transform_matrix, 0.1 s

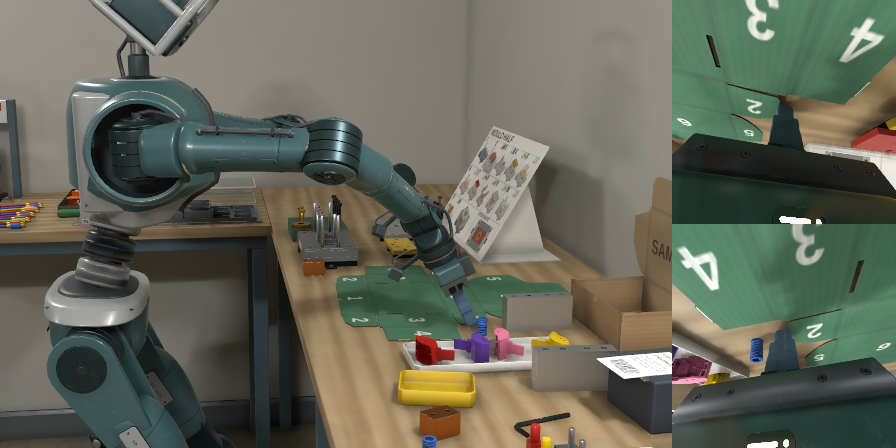R 609 -144 866, 44 -3 -90, 5 100 0, 0. L 626 213 869, 43 -1 -90, 4 100 1, 0. Base. Camera 207 -1697 1386, 10 97 -21, 99 -10 0
right matrix: -0.898 0.051 0.437 0.609 0.045 0.999 -0.025 -0.144 -0.438 -0.003 -0.899 0.866; gripper: 0.000
left matrix: -0.901 0.043 0.432 0.626 0.042 0.999 -0.012 0.213 -0.432 0.007 -0.902 0.869; gripper: 0.000
base: 0.000 0.000 0.000

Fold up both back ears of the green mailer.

right matrix: -0.895 0.086 0.437 0.616 0.080 0.996 -0.033 -0.139 -0.438 0.006 -0.899 0.867
left matrix: -0.895 0.087 0.438 0.647 0.077 0.996 -0.040 0.211 -0.440 -0.002 -0.898 0.870
